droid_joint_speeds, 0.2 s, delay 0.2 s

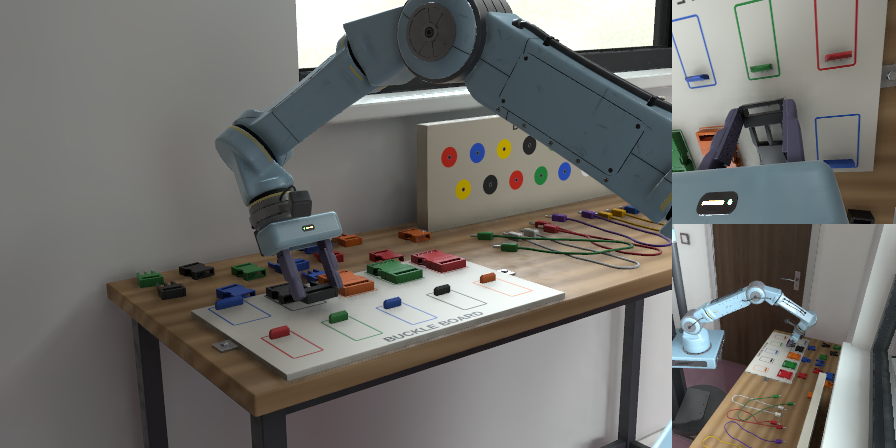R joints 4 54 4 68 -29 105 -20, 614 0 842, -48 15 -87, 28 96 0, 46. Torso joints 430. Base. Camera -1 738 1160, 58 -78 -24, -80 -60 -3

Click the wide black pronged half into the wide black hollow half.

[0.00, 0.02, 0.00, -0.02, 0.00, 0.00, 0.00, 0.49, 0.000, 0.000, 0.000, 0.00]
